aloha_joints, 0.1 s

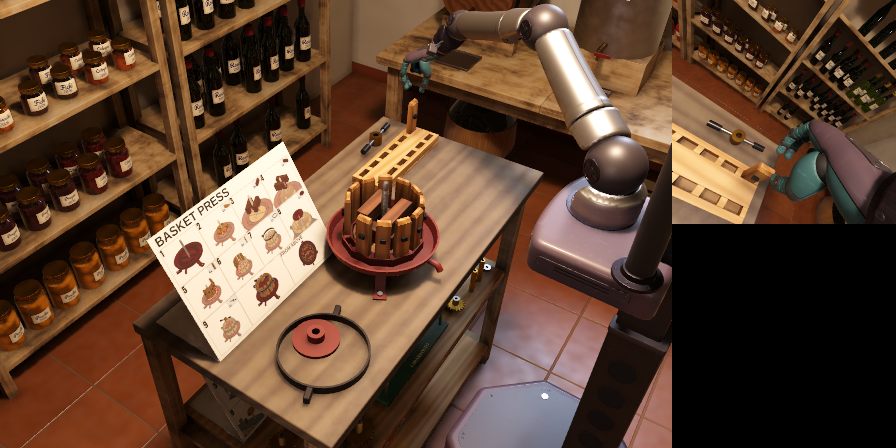R joints 36 66 5 46 26 41 -52, 711 -342 181, 0 1 -100, 100 2 0, 30, tips 15 24 125, 23 69 126, 6 69 126, -10 40 66, -21 39 59. Torso joints 816. Base. Camera -136 1162 1119, 46 -61 -65, -80 -60 0
[0.626, 1.146, 0.087, 0.796, 0.453, 0.715, -0.903, 0.31, 0.015, 0.024, 0.125, 0.023, 0.069, 0.126, 0.006, 0.069, 0.126, -0.010, 0.040, 0.066, -0.021, 0.039, 0.059, 0.816, 0.000, 0.000, 0.000]

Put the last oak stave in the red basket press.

[0.630, 1.191, 0.101, 0.790, 0.453, 0.679, -0.936, 0.31, 0.015, 0.024, 0.125, 0.023, 0.069, 0.126, 0.006, 0.069, 0.126, -0.010, 0.040, 0.065, -0.021, 0.039, 0.060, 0.816, 0.000, 0.000, 0.000]
